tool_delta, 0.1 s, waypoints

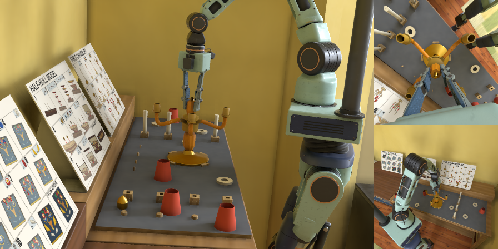R 42 402 1798, 0 100 1, 87 0 -50, 29. Base. Camera 1418, 2 26 97, 100 -6 0

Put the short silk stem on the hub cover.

R500500502499500500493 B499500500
